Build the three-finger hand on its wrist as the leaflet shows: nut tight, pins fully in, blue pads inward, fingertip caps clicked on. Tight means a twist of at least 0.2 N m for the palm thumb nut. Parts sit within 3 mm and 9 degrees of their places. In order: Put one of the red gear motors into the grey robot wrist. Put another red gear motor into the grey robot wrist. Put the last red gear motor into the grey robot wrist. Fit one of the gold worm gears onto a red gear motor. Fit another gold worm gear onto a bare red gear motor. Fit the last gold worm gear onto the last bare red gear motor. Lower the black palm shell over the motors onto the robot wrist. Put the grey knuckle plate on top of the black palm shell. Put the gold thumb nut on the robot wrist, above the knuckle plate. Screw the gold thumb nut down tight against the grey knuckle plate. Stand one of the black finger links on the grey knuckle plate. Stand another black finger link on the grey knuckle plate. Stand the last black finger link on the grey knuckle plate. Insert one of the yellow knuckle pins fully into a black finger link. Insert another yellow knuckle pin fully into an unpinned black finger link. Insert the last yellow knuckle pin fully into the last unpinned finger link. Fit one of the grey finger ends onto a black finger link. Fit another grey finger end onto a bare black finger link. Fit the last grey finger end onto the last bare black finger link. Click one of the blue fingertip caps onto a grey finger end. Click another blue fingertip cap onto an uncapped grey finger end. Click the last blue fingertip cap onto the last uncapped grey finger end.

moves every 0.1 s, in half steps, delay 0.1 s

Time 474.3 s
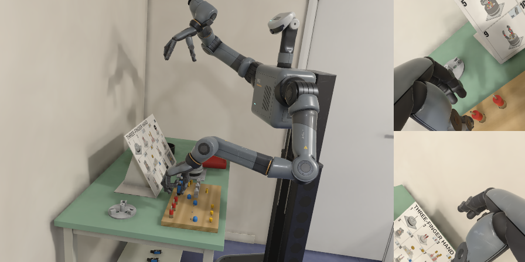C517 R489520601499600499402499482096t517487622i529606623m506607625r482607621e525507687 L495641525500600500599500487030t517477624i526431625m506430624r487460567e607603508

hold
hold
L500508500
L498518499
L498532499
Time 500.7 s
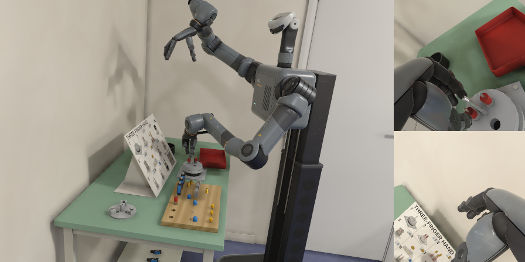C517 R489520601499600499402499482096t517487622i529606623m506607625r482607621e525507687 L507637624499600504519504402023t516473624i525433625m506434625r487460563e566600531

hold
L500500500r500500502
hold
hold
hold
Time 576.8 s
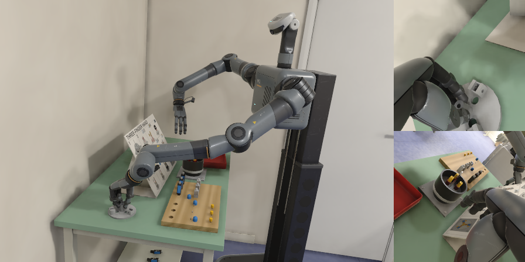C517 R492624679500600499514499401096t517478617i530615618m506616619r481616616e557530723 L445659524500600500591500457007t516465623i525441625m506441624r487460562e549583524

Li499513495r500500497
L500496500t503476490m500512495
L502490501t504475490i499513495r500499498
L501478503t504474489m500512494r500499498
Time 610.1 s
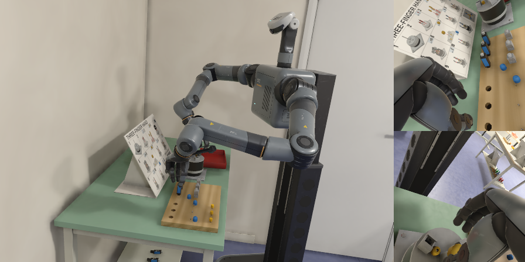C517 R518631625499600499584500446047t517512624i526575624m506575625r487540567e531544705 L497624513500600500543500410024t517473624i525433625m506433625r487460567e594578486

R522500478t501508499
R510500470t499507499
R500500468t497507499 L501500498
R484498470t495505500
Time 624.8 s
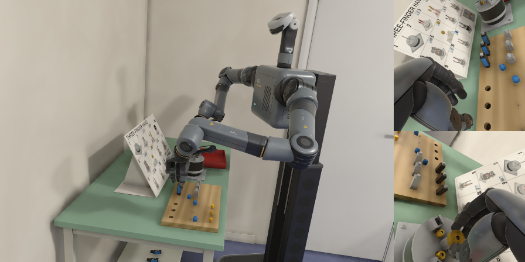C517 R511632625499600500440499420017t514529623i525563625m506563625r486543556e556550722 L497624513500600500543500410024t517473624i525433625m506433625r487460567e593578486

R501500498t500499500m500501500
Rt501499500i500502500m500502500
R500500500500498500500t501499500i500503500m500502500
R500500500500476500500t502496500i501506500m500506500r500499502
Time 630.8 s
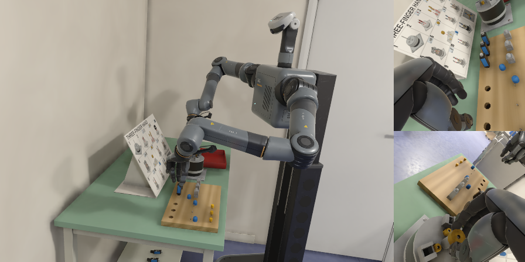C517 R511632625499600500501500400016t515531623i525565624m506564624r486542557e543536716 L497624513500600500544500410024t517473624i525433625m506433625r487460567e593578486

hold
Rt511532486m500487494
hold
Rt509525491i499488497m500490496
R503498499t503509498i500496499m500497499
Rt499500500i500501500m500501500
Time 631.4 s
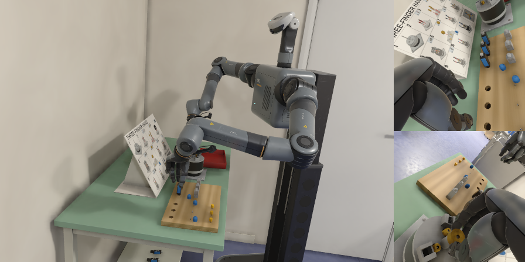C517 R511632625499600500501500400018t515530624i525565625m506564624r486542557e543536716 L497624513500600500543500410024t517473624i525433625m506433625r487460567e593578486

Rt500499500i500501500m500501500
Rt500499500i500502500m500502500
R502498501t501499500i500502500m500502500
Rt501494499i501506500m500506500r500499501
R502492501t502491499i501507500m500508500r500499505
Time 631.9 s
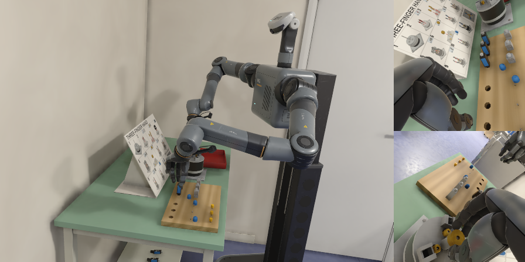C517 R512632625499600500500500400025t514526624i525569625m506567624r487542557e543536716 L497624513500600500543500410024t517473624i525433625m506433625r487460567e593578486

R500486500t502492500i500505500m500505500r500498506
R500476500t502497500i500501500r500498506
R500468500r500499505
R500472500
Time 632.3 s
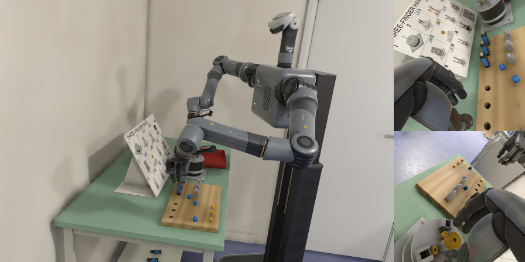C517 R512627625499600500500500400036t517520623i526573625m506573624r487540564e545533717 L497624513500600500543500410024t517473624i525433625m506433625r487460567e593578486

R500480500
Rr500500501
hold
R500500500
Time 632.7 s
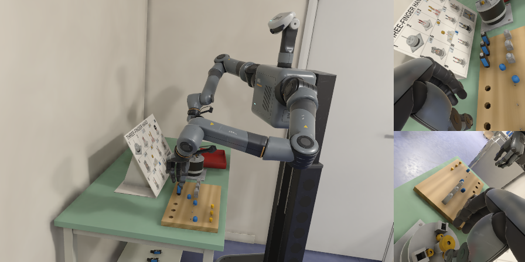C517 R512625625499600500500500400036t517520623i526573625m506573624r487540566e546532717 L497624513500600500543500410024t517473624i525433625m506433625r487460567e593578486

hold
hold
R499496504 L501504509500494500500t500504500i500496500m500497500
R496492509500498500500 L500508522500488500500
R493490523500496500500 L501514539500476500500m500497500
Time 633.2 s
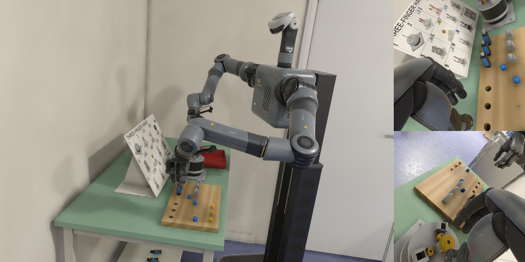C517 R511624626499600500501500400036t517520623i526573625m506573624r487540566e546531718 L497625515500600500547500412029t517476624i526430625m506431625r487460567e594579486

R487490542500494500500 L502520555500466500500i500499500
R481492564500492500500 L503528572500456500500
R476496581501490498500 L503532585499448502500e527546528
R474500593501488498500 L502534591499444502500e524560542
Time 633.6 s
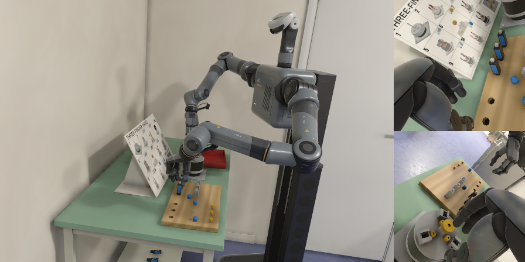C517 R508622639499600500507500400036t517520623i526573625m506573624r487540566e552528720 L498631529501600499572499431031t517477624i526429625m506429625r487460567e599585489

R470502598500488500500 L501532593499442502500e516568556
R469504600500488500500 L500534592499442502500
R468504601501486498500 L499532588499444502500
R470506602501486498500 L501528578499450502500
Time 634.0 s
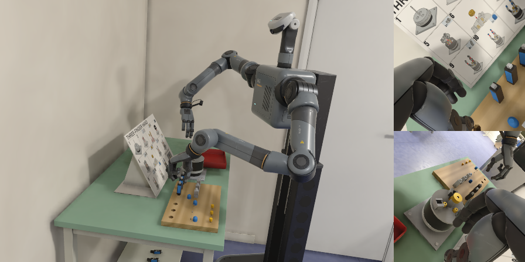C517 R501623660499600499516500401036t517520623i526573625m506573624r487540566e557526722 L498638548501600500594499467031t517477624i526429625m506429625r487460567e601600503

R471506600501486498500 L500524565499458502500
R471504600503486499500 L501518546500472500500
R469504600503488499500e483508495 L500512528498482499500
R470504598503488499500 L499506513
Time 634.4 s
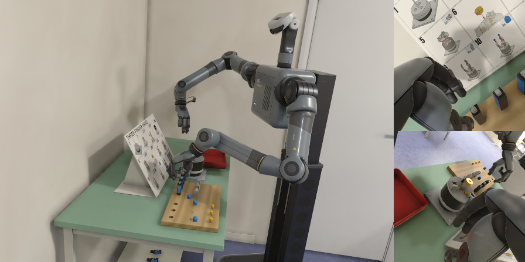C517 R495624682500600499525500403036t517520623i526573625m506573624r487540566e555527722 L498642559501600499599499489031t517477624i526429625m506429625r487460567e601607515

R468504595502488501500
R475504585501488498500 L500502500500500500500
R479502569501490498500
R486502551502494501500
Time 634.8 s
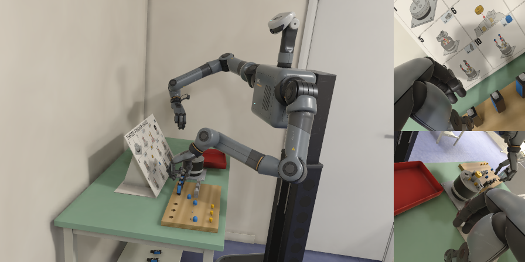C517 R489624700500600499534499406036t517520623i526573625m506573624r487540566e551531720 L497643559500600499600499490031t517477624i526429625m506429625r487460567e601608516

R492502531502496501500
R497500514
R499500504
hold
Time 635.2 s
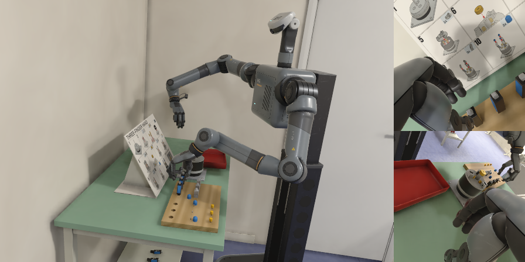C517 R488625704500600500535500406036t517520623i526573625m506573624r487540566e550532720 L497643559500600499600499490031t517477624i526429625m506429625r487460567e601608516

hold
L502508501
L503520499
L501534498502500501500
L500540500
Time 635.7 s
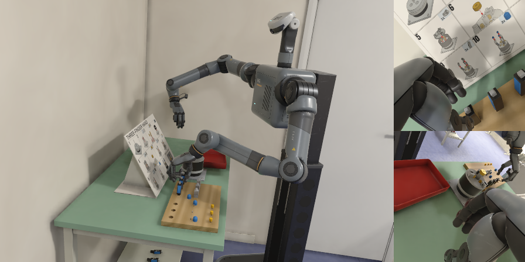C517 R488625704500600500535500406036t517520623i526573625m506573624r487540566e550532720 L498647559500600499600500490031t517477624i526429625m506429625r487460567e602608517

L500536500
L500524500
hold
L500502500
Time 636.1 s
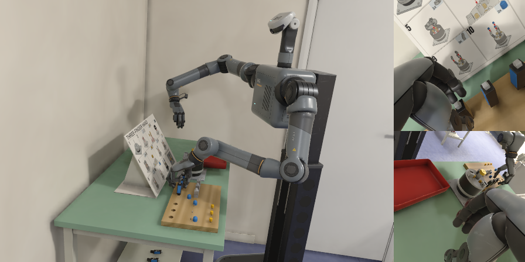C517 R488625704500600500535500406036t517520623i526573625m506573624r487540566e550532720 L498652559500600500600500490031t517477624i526429625m506429625r487460567e603608517

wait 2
Lt500494500i499506500m500505500
hold
Lt500494500i499506500m500505500
Lt500495500i499506500m500505500
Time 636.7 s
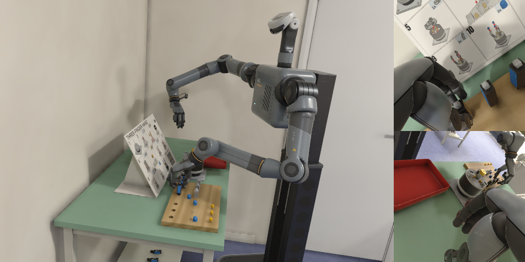C517 R488625704500600500535500406036t517520623i526573625m506573624r487540566e550532720 L498652559500600500600500490021t517472624i525435625m506434625r487460567e603608518

Lt500495500i499506500m500505500
Lt500495500i499506500m500506500
Lt500500499i500501499m500503499
Lt501489497i500506498m500504498r500500499
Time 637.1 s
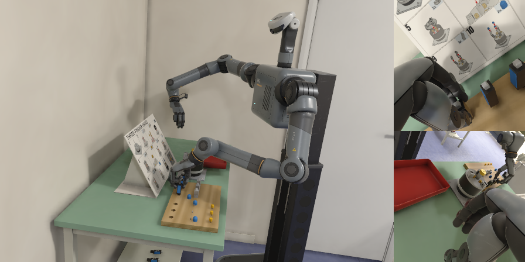C517 R488625704500600500535500406036t517520623i526573625m506573624r487540566e550532720 L498652559500600500600500490015t517470624i525439625m506439625r487460567e603608518

Lt502479493i499510496m500508496r500500497
Lt503472489i499514495m500511495
Lr500500497
Lt503474490i499515495m500512495r500500497
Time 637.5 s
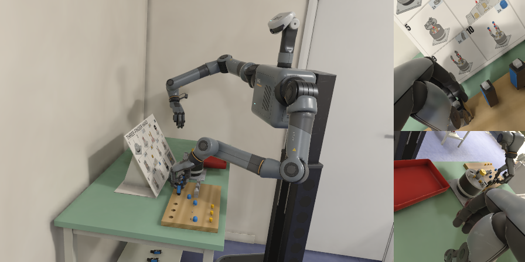C517 R488625704500600500535500406036t517520623i526573625m506573624r487540566e550532720 L498652559500600500600500490012t517467623i525439625m506439625r487460564e603608518

Lr500500497
Lr500500497
hold
L502496501m500512494r500500497
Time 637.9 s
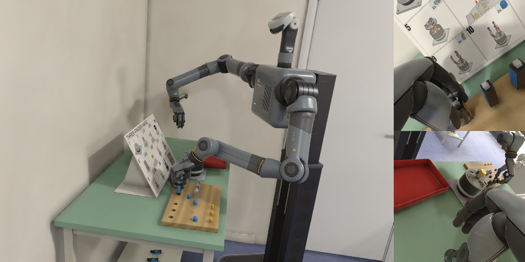C517 R488625704500600500535500406036t517520623i526573625m506573624r487540566e550532720 L497652559500600500600500490012t516468623i525439625m506439625r487460560e603608518

L502490501
L500480500500502500500
L500466500500504500500r500499499
L503454503500512500500
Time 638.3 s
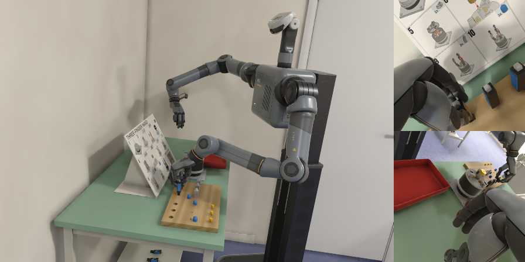C517 R488625704500600500535500406036t517520623i526573625m506573624r487540566e550532720 L498648559500600500599500489012t516468623i525440625m506439624r487459558e602608517

L505446509499524497500
L507442514500540496500r500499499
L507440520500556496500
L509442525498566495500
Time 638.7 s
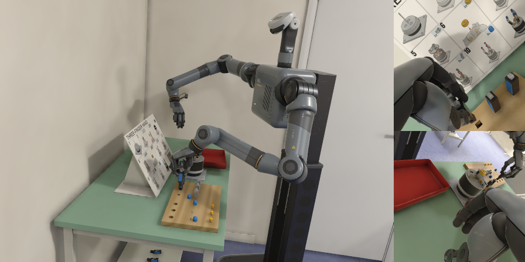C517 R488625704500600500535500406036t517520623i526573625m506573624r487540566e550532720 L499636562502600499592498462012t516468623i525440625m506439624r487458557e597603509

L512446530498572495500
L515454538498576495500
L516464545497576497500
L520474551497574497500
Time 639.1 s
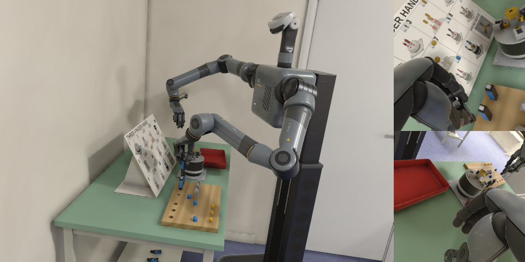C517 R488625704500600500535500406036t517520623i526573625m506573624r487540566e550532720 L502626570503600495559494420012t516468623i525440625m506439624r487458557e584594502

L522484558497574497500
L525490562494576498500
L524490564494576498500
L524490564496574499500
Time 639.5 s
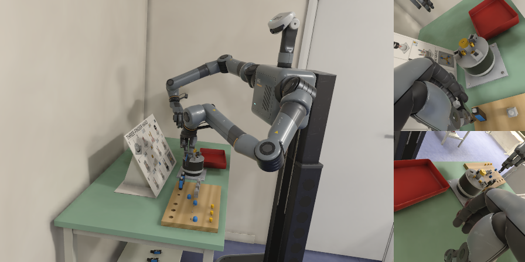C517 R488625704500600500535500406036t517520623i526573625m506573624r487540566e550532720 L507623583500599490508490401012t516468623i525440625m506439624r487458557e570589505

L524490564496574500500
L525490562496574500500
L525490562496574500500
L526490560497572503500e445484562
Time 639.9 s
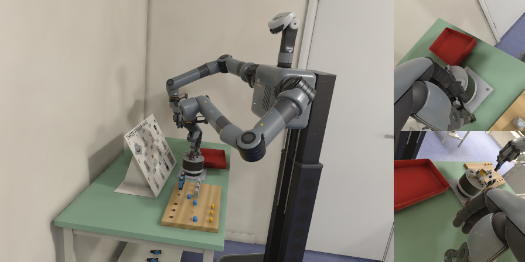C517 R488625704500600500535500406036t517520623i526573625m506573624r487540566e550532720 L512621597493599488454486412012t516468623i525440625m506439624r487458557e556584515

L525490562497572503500
L524494557497570503500
L522500552497566503500
L519506544499554504500t505475490i499515494r500499500
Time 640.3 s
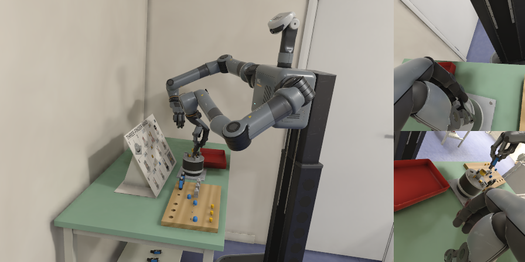C517 R488625704500600500535500406036t517520623i526573625m506573624r487540566e550532720 L516620609485598491417482447012t516468623i525440625m506439624r487458557e546580529

L513514531499538502500
L509518516499522502500
L504516506
L500510500t503477492i499514495m500509496
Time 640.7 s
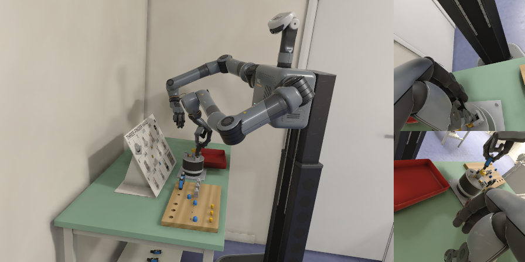C517 R488625704500600500535500406036t517520623i526573625m506573624r487540566e550532720 L518623614482598494409481464012t518468623i525439625m506440624r486457557e544579534

L500506500t502482494i499512496m500507497
L500502500
hold
hold
L500502500498502499500
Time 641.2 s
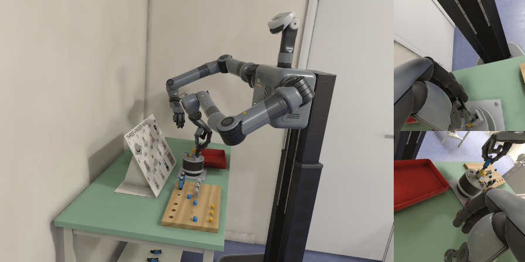C517 R488625704500600500535500406036t517520623i526573625m506573624r487540566e550532720 L518624614482598494409481464012t518468624i525439625m506439624r486457557e544580534

L502504501498506499500
L501504503496506499500
L501504503496504500500
L504506501
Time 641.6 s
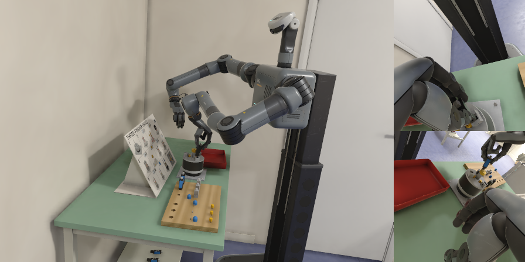C517 R488625704500600500535500406036t517520623i526573625m506573624r487540566e550532720 L518625614483598492407481467012t518468624i525439625m506439624r486457557e543579536

L504506501500502500500
L504504501
L503502499501500498500
L496502494510500491500t501482494
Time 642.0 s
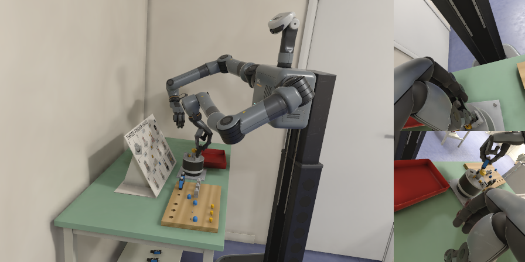C517 R488625704500600500535500406036t517520623i526573625m506573624r487540566e550532720 L519626615482598492407481469012t518468624i525439625m506439624r486457557e543580536

L489502489519502484500
L486502486523502479500
L486502486521500480500
L493502491513500488500
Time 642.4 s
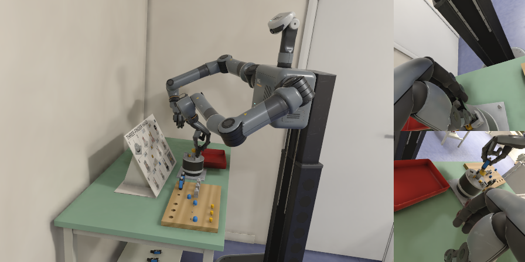C517 R488625704500600500535500406036t517520623i526573625m506573624r487540566e550532720 L517626613494600505405496468012t517468624i525439625m506439624r486457557e546582534

L500502496
L500502500494500498500
L498502506489500496500
L496502509487500495500
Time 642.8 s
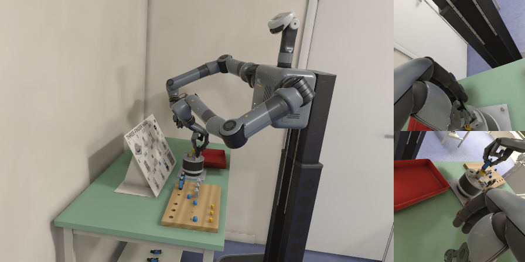C517 R488624704500600500535500406036t517520623i526573625m506573624r487540566e550532720 L517627612498600507405501468012t517468624i525439625m506439624r486457557e545581535

L496502509487500495500e482480523
Le487482512
hold
hold
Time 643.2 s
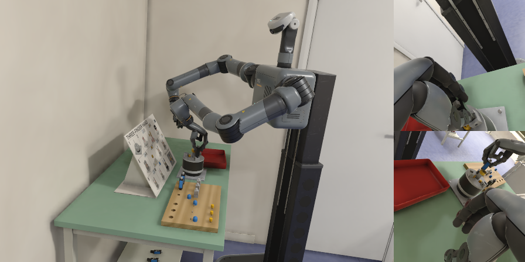C517 R487625704500600500535500406036t517520623i526573625m506573624r487540566e550532720 L516627614502600500405501468012t517468624i525439625m506439624r486457557e543578538

hold
hold
hold
hold
L500504500
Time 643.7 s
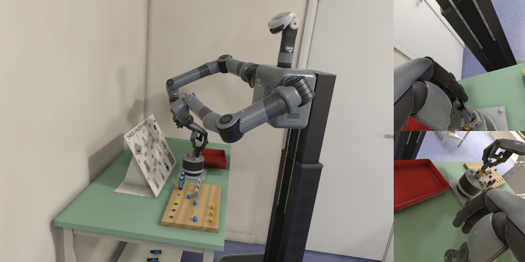C517 R488625704500600500535500406036t517520623i526573625m506573624r487540566e550532720 L516627613501600500405501468012t517468624i525439625m506439624r486457557e543578538

L500510500e494492498
L500514500e491488496
L501512498e493490497
Le496494499
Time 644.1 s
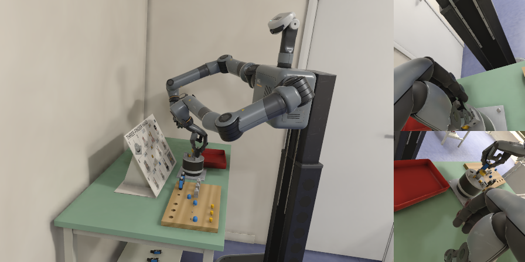C517 R488625704500600500535500406036t517520623i526573625m506573624r487540566e550533720 L516630613501600500405501468012t517468624i525439625m506439624r486457557e541577538

L500500500
Lt501482494
hold
hold
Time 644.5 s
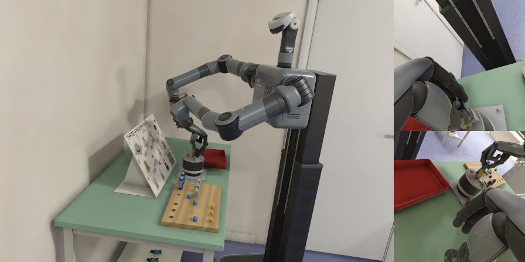C517 R488625704500600500535500406036t517520623i526573625m506573624r487540566e550532720 L516630613501600500405501468012t517468623i525439625m506439624r486457557e541576537

Lt500491498i500506498m500504499
L500498500t501500500i500501500m500501500
Lt500501500i500499500m500499500
L500498500t500501500i500498500m500498500
L500492500t500501500i500498500m500497500
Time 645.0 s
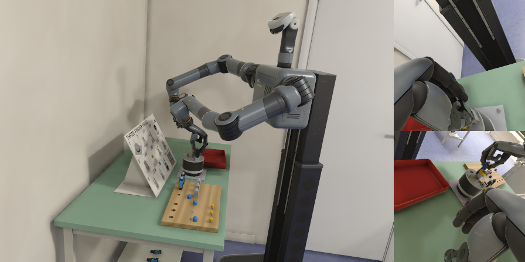C517 R488625704500600500535500406036t517520623i526573625m506573624r487540566e550532720 L516630613501600500405501468016t517470624i525438625m506438625r486457557e541576537

L500482500t500502500i500497500m500497500
L501468498t500505500i501494500m500495500r500501504
L501460498t500504500r500501505
L501464498r500501505
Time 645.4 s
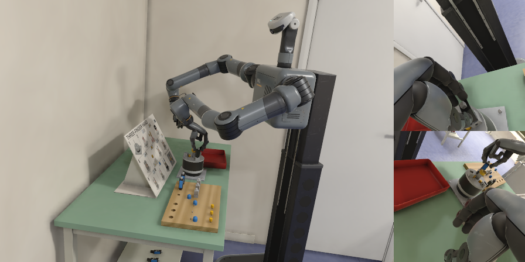C517 R488625704500600500535500406036t517520623i526573625m506573624r487540566e550532720 L516625613501600500405501468024t517474624i525433625m506433625r487458559e540574536

L500476500i500499500r500501505
L500488500r500501504
Lr500501504
hold
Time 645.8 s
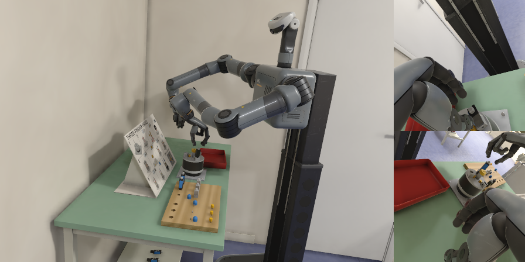C517 R488625704500600500535500406036t517520623i526573625m506573624r487540566e550532720 L516620613501600500405501468027t517475624i525431625m506432625r487459565e540573536

hold
L500494500t500502500i500498500m500498500
L500486500
L500474500m500498500
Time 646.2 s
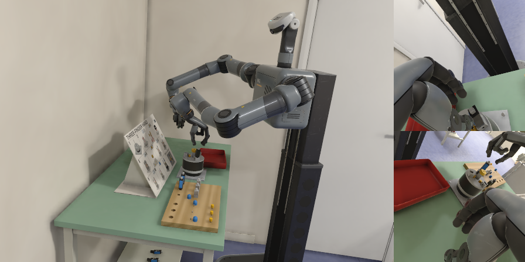C517 R488625704500600500535500406036t517520623i526573625m506573624r487540566e550532720 L516619613501600500405501468030t517476624i526430625m506430625r487459567e540573536

L499466497
L495468491500504500500e488472493
L490482481500508500500e486464488
L481508467500512500500e493478486
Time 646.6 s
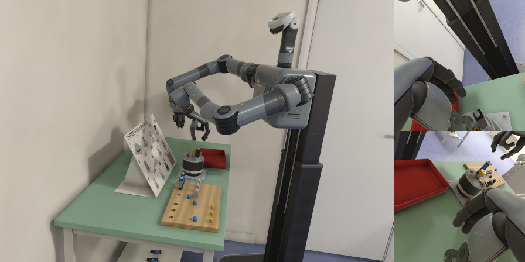C517 R488625704500600500535500406036t517520623i526573625m506573624r487540566e550532720 L515613611501600500404501471031t517477624i526429625m506430625r487459567e538568534

L475534454500518500500e494482487
L469558442500524500500e496484488
L466570435499528502500e501496492
L465578432499528502500e505510498
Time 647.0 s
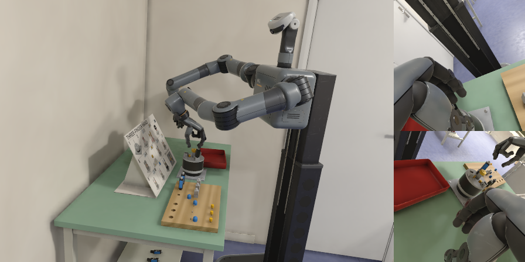C517 R488625704500600500535500406036t517520623i526573625m506573624r487540566e550532720 L509624600500600500401500487031t517477624i526429625m506430625r487459567e537566532

L467576433501528503500
L470568441501524503500
L474556451499520502500
L484540465499516502500
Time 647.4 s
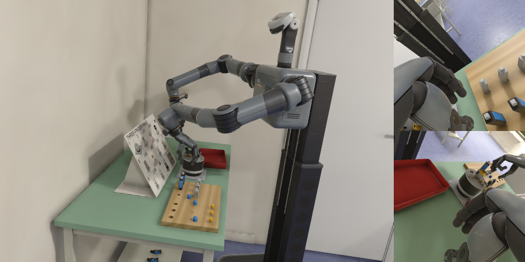C517 R488625704500600500535500406036t517520623i526573625m506573624r487540566e550532720 L502639587500600501400500505031t517477624i526429625m506430625r487459567e538569533

L491526479499510502500
L496512490
L499504497500502500500
hold
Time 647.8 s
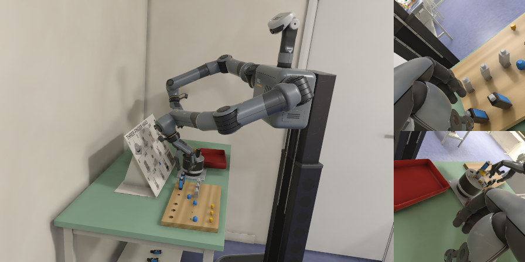C517 R488625704500600500535500406036t517520623i526573625m506573624r487540566e550532720 L501642584499600501400499510031t517477624i526429625m506430625r487459567e539570533

L500498500
hold
hold
L500508500
